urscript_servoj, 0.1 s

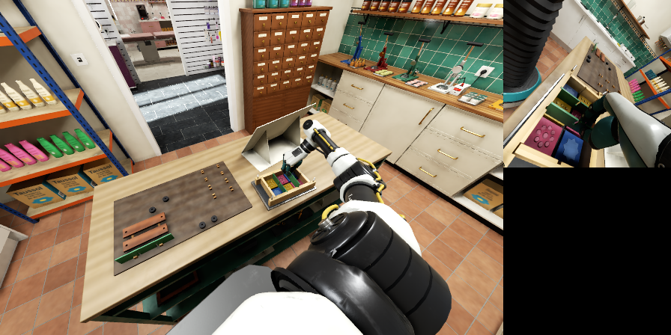R joints 17 60 59 97 -92 -100, 363 -556 80, 10 5 -99, 30 95 8, 0, tips 16 38 123, 24 52 125, 7 53 125, -10 43 56, -22 41 51. Torso joints 429. Base. Head -40 46. Camera 54 -59 693, 53 -45 -72, -64 -77 0
servoj([0.2948, 1.0391, 1.0272, 1.6941, -1.6079, -1.7406])
rq_move(255)
set_thumb([0.016, 0.038, 0.123])
set_index([0.024, 0.052, 0.125])
set_middle([0.007, 0.053, 0.125])
set_ring([-0.010, 0.043, 0.056])
set_little([-0.022, 0.041, 0.051])
set_torso([0.429])
set_base([0.000, 0.000, 0.0000])
set_head([-0.6985, 0.7986])

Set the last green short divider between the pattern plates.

servoj([0.3027, 1.0268, 1.0118, 1.6797, -1.6085, -1.7514])
set_thumb([0.018, 0.048, 0.120])
set_index([0.022, 0.046, 0.123])
set_middle([0.006, 0.049, 0.123])
set_ring([-0.011, 0.042, 0.056])
set_little([-0.021, 0.041, 0.051])
set_base([0.000, 0.000, -0.0003])
